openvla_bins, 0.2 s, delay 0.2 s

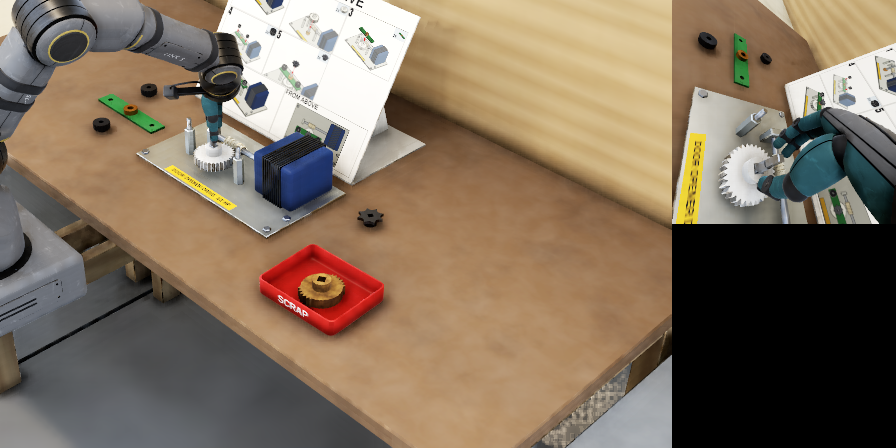R -204 -160 1882, -4 81 59, -8 -59 80, 33, tips 13 16 105, 20 62 106, 5 62 105. Base. Camera 1058, 2 -81 -58

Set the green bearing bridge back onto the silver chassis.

111 114 140 128 139 136 114 128 128 128 128 128 128 128 128 128 128 128 128
